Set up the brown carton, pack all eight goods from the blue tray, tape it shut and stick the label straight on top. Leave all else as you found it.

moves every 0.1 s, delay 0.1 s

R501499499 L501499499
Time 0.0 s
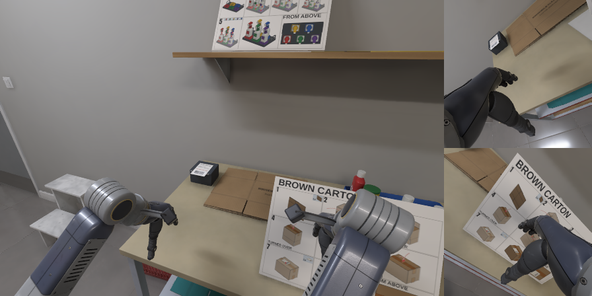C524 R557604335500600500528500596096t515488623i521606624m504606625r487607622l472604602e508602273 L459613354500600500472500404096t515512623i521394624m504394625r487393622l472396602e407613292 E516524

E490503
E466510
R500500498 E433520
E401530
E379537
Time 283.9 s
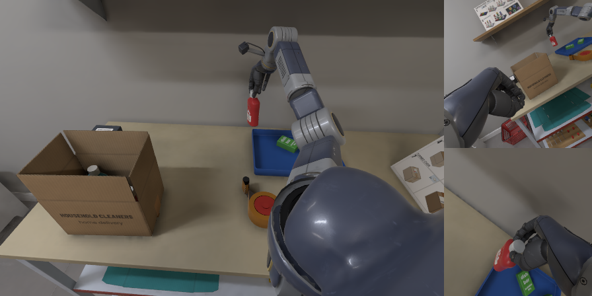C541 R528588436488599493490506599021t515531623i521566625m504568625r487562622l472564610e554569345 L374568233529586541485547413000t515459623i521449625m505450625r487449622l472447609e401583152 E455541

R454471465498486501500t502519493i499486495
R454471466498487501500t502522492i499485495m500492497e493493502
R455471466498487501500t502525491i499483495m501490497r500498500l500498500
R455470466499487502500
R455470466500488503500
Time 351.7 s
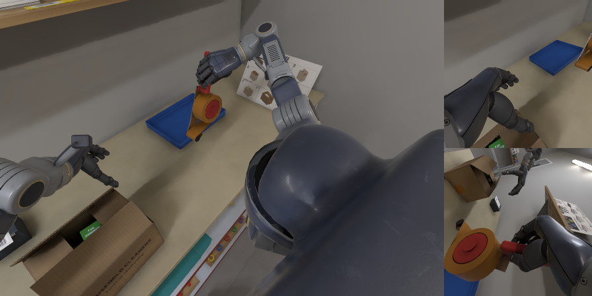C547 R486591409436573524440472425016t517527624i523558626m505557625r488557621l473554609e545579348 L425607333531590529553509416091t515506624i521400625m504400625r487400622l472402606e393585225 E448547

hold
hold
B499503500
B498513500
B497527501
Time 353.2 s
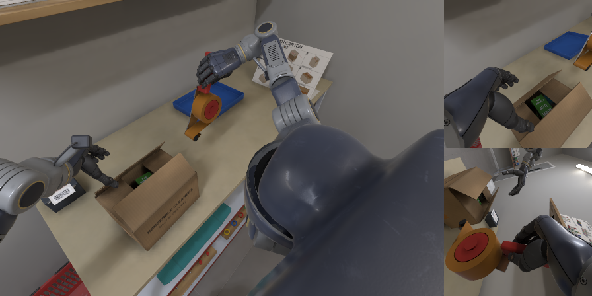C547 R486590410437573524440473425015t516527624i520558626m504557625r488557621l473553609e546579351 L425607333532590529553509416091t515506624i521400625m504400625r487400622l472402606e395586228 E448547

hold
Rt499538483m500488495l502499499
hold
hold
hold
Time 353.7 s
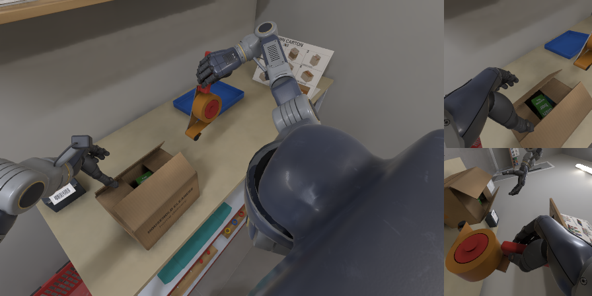C547 R486592409436573524440472425015t516527624i520558626m504557625r488557621l472554609e544579347 L425607333531591529553508416091t515506624i521400625m504400625r487400622l472402606e393585224 E448547

hold
Rm501488494l502499500
hold
hold
E503501
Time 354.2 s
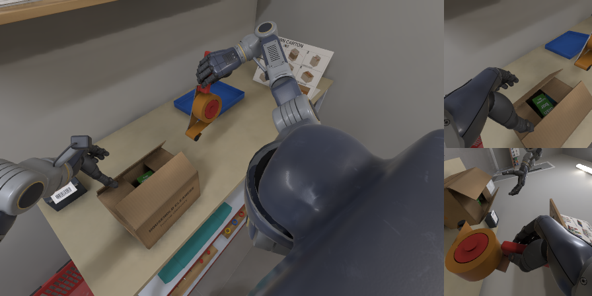C547 R486591409436573524440472425015t515527624i519558626m503557625r488557621l472554609e545579348 L425607333531590529553508416091t515506624i521400625m504400625r487400622l472402606e394586225 E448547

E521503
E549507
E575510
E584512
E571510
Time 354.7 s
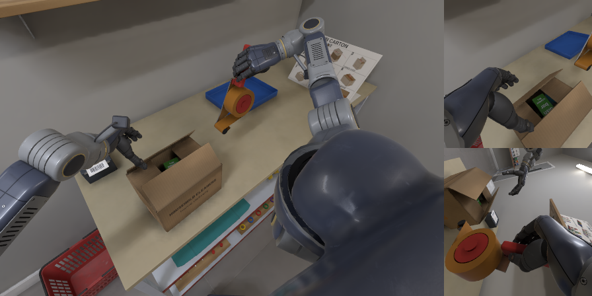C549 R524590408443573537425472440015t515527624i519558626m503557625r488557621l472554609e569578336 L449607347537590522534509406091t515506624i521400625m504400625r487400622l472402606e394585248 E460549

Rr500499500l501498499
hold
hold
hold
hold
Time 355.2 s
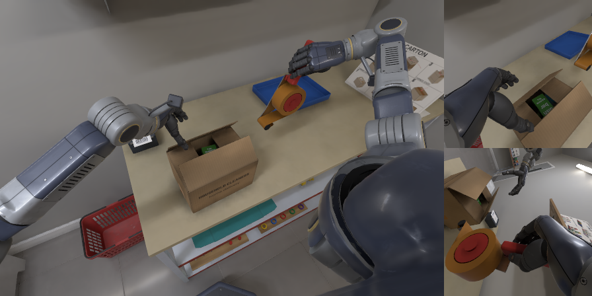C550 R559590400451573547415472456015t515527624i519558626m503557625r488557621l471554609e588578320 L472606355540590514515509401091t515506624i521400625m504400625r487400622l472402606e400584268 E471551

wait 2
R494512492501499501500 L499513496
R489525487502497501500 L499526495
R487531486502496501500 L499531495
R487530486501496501500 L498532495t500497500i500504500m500503500r500503500l500501500e501516491
R487531486501496502500t499538483r500498500 L499533495t500492501i500503500m500502500e502515491
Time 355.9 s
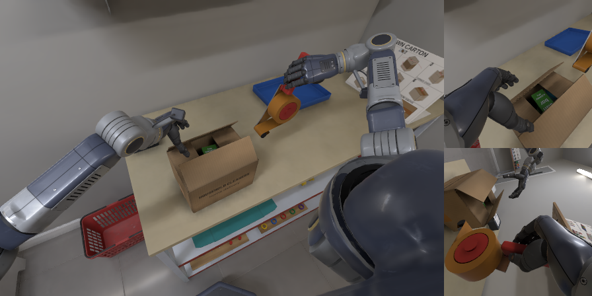C550 R555599397449572547417472452015t515527624i519558626m503557625r488557621l471554609e587586317 L472615354541590514515508401091t515506624i521400625m504400625r487400622l472402606e400590266 E471551

R488528487501497502500 L500532495t500495500m500503500r500503500l500503501e504515492
R493516491501498501500 L501530495t500494500i500504500m500505500r500505500l499503501e505515492
R496504494 L501528495t500501500i501500500m500509500r500509500l499506502e505514493
R489500491498500504500m502487493r501497499 L502525494t500493501i500503501m500502501r500504500l499498499e505512494
R480503488495500508500 L501524495e504510495
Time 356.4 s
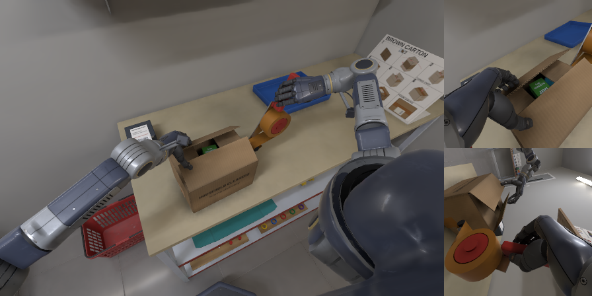C550 R550611392445570546420471448015t515527624i519558626m503557625r487557622l471554609e585595313 L472632352541590514515509402079t516499624i521405626m505405625r487407621l473412609e402598261 E471551

R484503491493500512500 L500522496t499491500i500504500m499500500r500502501l499495498
R493502496493500514500 L500519497t499494500i500503500r500503501
R497500498496500510500i500480490m500488494l503496499 Lt499494500i500504500m500503500r499503501l499498499
R495496496499499502500 Lt499492500i500506500m500505500r499503501l499499500
R486482491503499494500t505541483i499485493m500490495e505502494 Lt499490500
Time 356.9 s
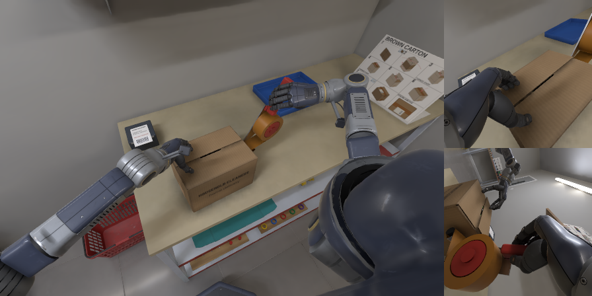C550 R544613389433563540426453452016t511524624i520554624m505556625r488558622l471558610e582601312 L472638352540590515515510402068t517492625i521409626m504407625r489406621l473412610e403602259 E471551

R478469487506500489500e508501491 Lt499489499i500505500m500504500l500500499
R473465484508500486500e507499493 L502509498t499487499i500505500m500505500r499503501l500502500
R471469483508499485500t507542483l504493498e506497497 L502509498t499486498i500506499m500507499r499503501l500503500
R470475483508499485500e505495501 Lt499486498i500507499m500508499l500504500
R470480483508500485500e503494502 Lt499485498i500508499m500509500r500503500l500506500
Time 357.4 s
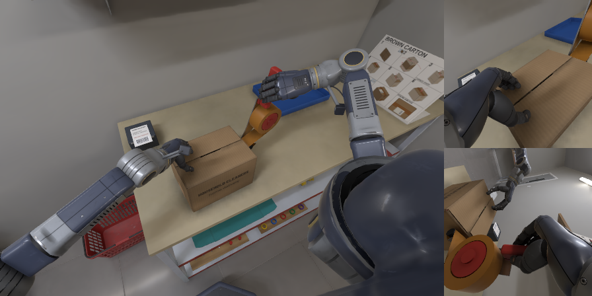C550 R533600384449572548418477447016t510524624i517554624m505556625r488558622l470558610e585600309 L472638352540590515515510402052t518483624i521418626m504413625r488403621l473414609e403602260 E471551

R470484482509500485500e502492505 Lt498486498i500508499m500509500
R469486481509499485500e501490508 Lt498489498i500509499m500509500r500504501
R467489480509499485500e499487512 Li500508499m500508499r500504501
R465494479509500484500t508541483i503483492r500496499e497486514 Lt498501501i500502500m500506500
R466499480509500485500e494486516 Lt498508502i500497501m500502500r500502500
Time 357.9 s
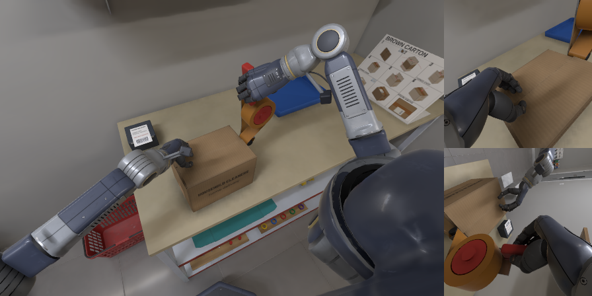C550 R518593375473575561417514447016t511524624i517555625m505556625r488558622l470557610e587595312 L472639352540590516515510402021t518464621i521432624m504424625r488404621l473420609e403602259 E471551

R468501481507499487500t507542483i499484493r500496498l503494498e492487517 Lt498511502i500495501
R470502482505499491500t505542483i492489495r500495498e489489517 Lt498513502i500495500m499498500
R470503482503500494500i493488494m500491495 L501504497t499499501i500503500m499504501r499503501l500511500
R470503483502500497500t506542483i497485493l503494498 L501494497t500485496i500510498m500507499r499504501
R473502485501500499500 L502484494t501477492i500514497m500510498r499505501
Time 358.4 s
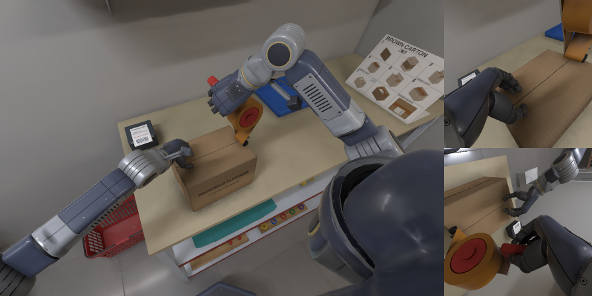C550 R501593366491570570423540450016t513525624i521555625m504556625r487557622l471556610e582587322 L473639352540590516515510402029t517471623i521428625m504426624r488404621l472423610e403602259 E471551

R484501491500500500500 L506478480t502479492i499512497m500508498r500504500l500503500e494496497
R495501496 L511479465501500501500i499508498m500506499r500504500l500503500e493501490
Rt507541483m500490495l505494498 L514488467505497506500t497519508i500495503m500498503l500503500
L513496478509495510500t498516508i501497503m500500503r500505500l500505500
L509499489507497507500i501499502m500502502r500505500l500506500
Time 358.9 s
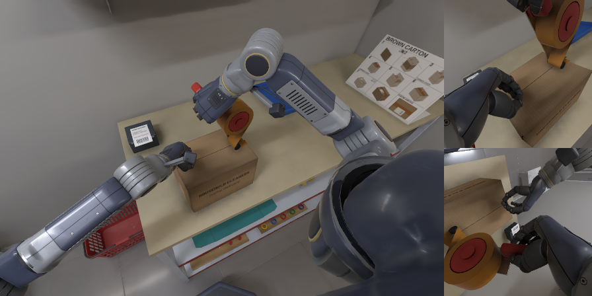C550 R494594362492569572424542451016t514525624i524555625m504556625r487557622l471556610e578586325 L477631341536591518516513402000t517453618i520440623m504436623r488411622l473433609e402603257 E471551

L503499497503499502500t500501501i500504500m500505500r500505500l500506500
Lt500497501i500505500m500505500r500505500l500506500
Rt507541483i496483492 L499500499500500500500t500497500i500505500m500505500r500505500l500506500
Lt500497500i500505500m500505500r500505500l500506500
Lt500496500i500505500m500505500r500505500l500505500
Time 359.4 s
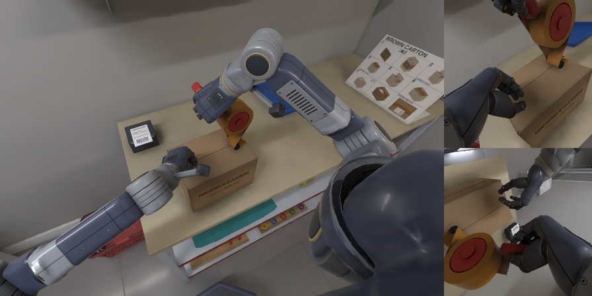C550 R494594362492569572424542451016t514525624i524555625m503556625r487557622l472556610e578586326 L479631339530592525518520404008t515464625i521441625m504440626r488418622l472441610e404605256 E471551

Li500505500m500505500r500505500
R500498498500500500500 Lt499496500i500505500m500505500r500505500
Lt501489496i499507497m500504498r500510500
Lt503475488i499515493m500507496r500517500
Lt505464479i498521489m501510494r500521500
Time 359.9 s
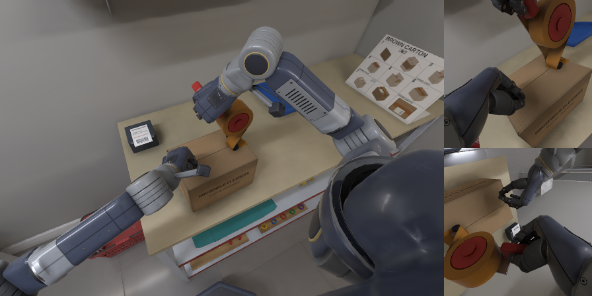C550 R494593362493569572424543451016t515526624i522556625m503556625r487557622l472555610e577585326 L479631339530592525518520404000t515459625i521448626m504448626r488427622l472447610e404605256 E471551

R500500499 Lt505466480
R500501500500500502500 Lt504477487i496515493m500507497
R500503500499500503500 L498499499t502486492i498512495m498505498
R500504500 Lt501494497i499507498m498502500
Lt500503501i499502500m500499501
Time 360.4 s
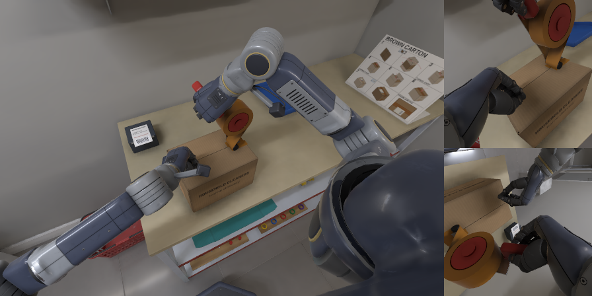C550 R494594362492569572424542451016t515525624i522556625m503556625r487557622l471556610e578586326 L478631339530592525518520404000t514451621i523449625m504450624r488449622l472447610e404605256 E471551

Lt500504501i499501500m500499501
Rt508540483r501494498l506494497 Lt500503500
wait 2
Rl505496498
L501500500
hold
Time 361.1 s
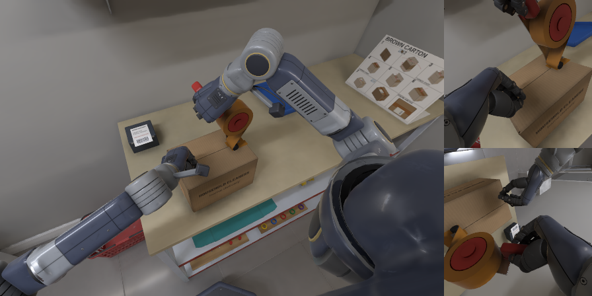C550 R494594362492569572424542451016t515525624i522556625m503556625r487557622l472556610e578586326 L478631339530592525518520404000t514456622i522449626m503449625r488449622l472447610e404605256 E471551

Lm501500500
Rr501494497l504496498
hold
R498503499 L501500499501499501500t501499500m500501499
R486504492l503497498 L506501493506497506500
R472504484 L511501487511495511500
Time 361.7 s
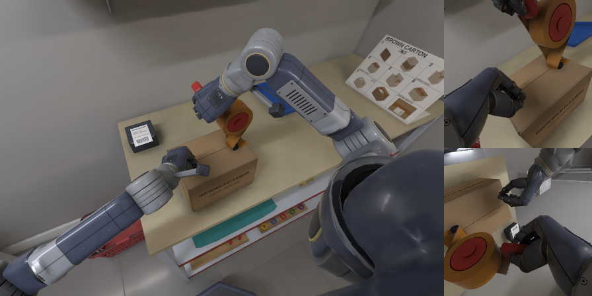C550 R494594362492569571424542451016t515525624i522556625m503556625r487557622l473557609e577586326 L478631340530592526519521404000t514457622i522449626m504449625r488449622l472447610e404605257 E471551

R464503478 L513501484513494513500
R462503477499500501500t510541483i498484493l501497499 L513501483514493514500e520509507
R461503477500500500500 L513501484514493514500
R461503478500500500500e466491515 L513501485513493513500
R462503478500499500500e465492512 L513502485513493513500i499502500
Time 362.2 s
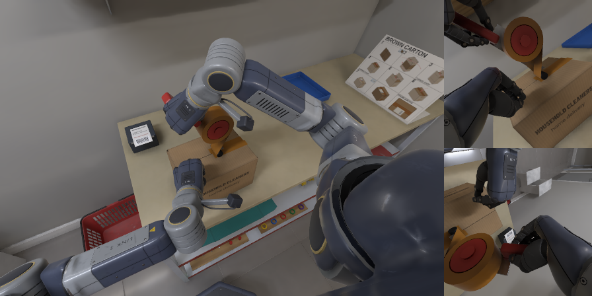C550 R476595352494569572425544451016t514525624i521556625m503556625r487557622l473559609e563583335 L484631333504587549521547414000t514456622i522449626m504449625r488449622l472447610e414611259 E471551

R463502479e464493509 L513504485513494513500
R464502479499500501500e463493507 L512513483508497508500
R465503480500500500500l500496499 L509521483
R467503481500500500500 L504515489
R468503482500500500500 L501505496500500500500
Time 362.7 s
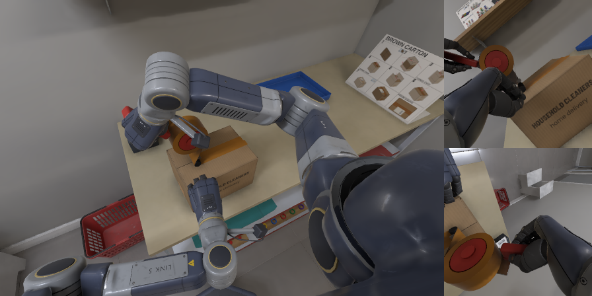C550 R458595343496568573426547452016t514525624i520556625m503556625r487557622l473559609e541576340 L489635326485577563518564426000t514457622i522450626m504449625r488449622l472447610e424615260 E471551

R470504483501500499500
R473505484501500499500
R475507485502500497500 L500500499
R477509486503499495500
R480510488503499494500 Li501500500
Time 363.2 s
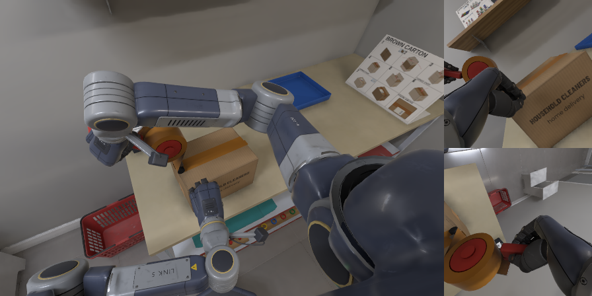C550 R441597334501565576430555454016t514525624i520556625m503556625r487557622l472558609e522571339 L490638324485576563518564426000t514457622i522450626m504449625r488449622l472447610e425616260 E471551

R484510491504500493500t510541483l500496499e474491492
R487509492505500492500t505538483i499478490m501489494r500497499l500500501
R489506492506500491500t492532485i500471488m501494497l500501501
R489507491506500489500t486530486i497469486l500500501
R488508491506500488500
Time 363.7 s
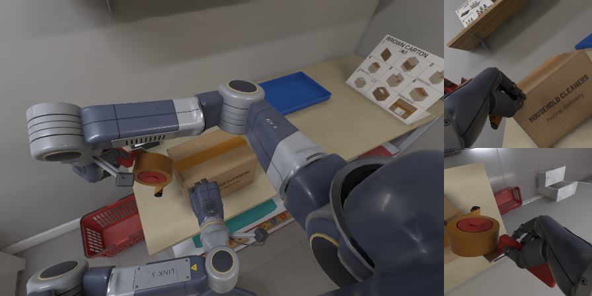C550 R433603329511557581440569460011t532532623i528563627m504553623r488552620l473556609e507567334 L490638324485577563518564426000t514457622i523450626m504449625r488449622l472447610e426616259 E471551

R488509491507500488500t487532485r500499500l500498499
R488509492507500488500 Lt500499500
R487510491508499486500t485532485i501471487
R487510491508499485500t484532485r500499500
R492506493505500490500t483532485 Lt500499499
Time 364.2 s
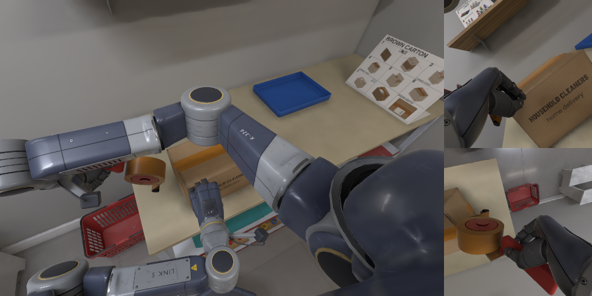C550 R427608326522542588458586469010t529532623i519563626m504552623r488551620l473554608e491565323 L491638324485577563518564426000t514457623i523450626m504449625r488449622l472447610e425616259 E471551

Rt482532484r500499500
hold
hold
R502499500501500499500t484533484r500499500
hold
